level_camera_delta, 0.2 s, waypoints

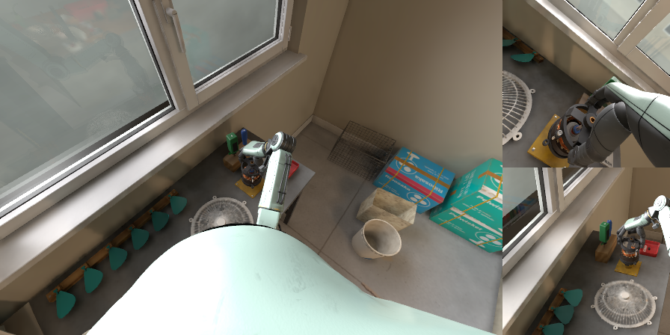R 5 771 531, 0 100 0, -76 0 65, 93, tips 20 1 149, 30 113 150, 8 113 150, -14 52 67. Base. Head -8 56. Camera 935, 0 83 56, 100 0 0

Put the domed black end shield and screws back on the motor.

R500505499500500500485t501530500i500483501m501486499r500500500 B500500500 E499500
